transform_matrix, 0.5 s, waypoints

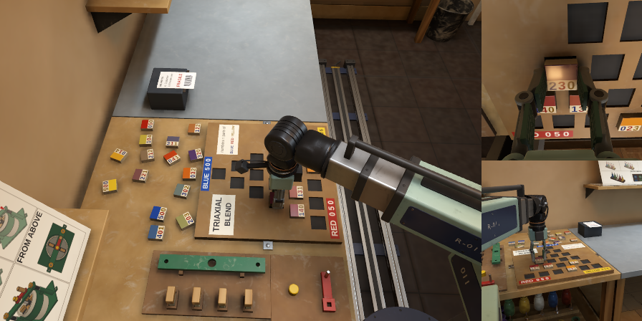R 517 -287 41, 0 0 -100, 0 -100 0, 35. Base. Camera 595 210 842, 2 -60 -80, -100 -4 0
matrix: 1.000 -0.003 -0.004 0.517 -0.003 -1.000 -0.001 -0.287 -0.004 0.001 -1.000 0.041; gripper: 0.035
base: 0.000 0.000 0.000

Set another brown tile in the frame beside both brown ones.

matrix: 1.000 -0.003 -0.003 0.517 -0.003 -1.000 -0.001 -0.287 -0.003 0.001 -1.000 0.031; gripper: 0.050
